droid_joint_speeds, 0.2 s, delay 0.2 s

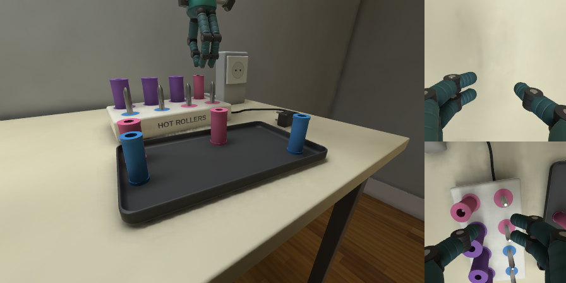R joints 106 69 -61 81 93 -102 -138, 585 -288 945, 0 -1 -100, -100 9 0, 37, tips 0 -28 145, 12 27 147, -12 27 147. L joints 91 81 -43 114 -79 103 57, 454 269 950, 0 -2 -100, 100 0 0, 46, tips 0 32 146, 12 -31 147, -12 -31 147. Torso joints 386. Base. Head -33 24. Camera 173 -50 944, 77 -50 -41, -55 -84 0

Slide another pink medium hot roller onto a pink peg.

[-0.14, 0.25, 0.14, 0.81, 0.18, 0.05, 0.57, 0.68, 0.000, -0.007, -0.002, 0.000, 0.000, 0.000, 0.000, 0.007, 0.001, 0.00, 0.00, 0.00, 0.00, 0.00, 0.00, 0.00, 0.64, 0.000, 0.000, 0.000, 0.000, 0.000, 0.000, 0.000, 0.000, 0.000, 0.000, 0.000, 0.000, 0.00, 0.00, 0.00]
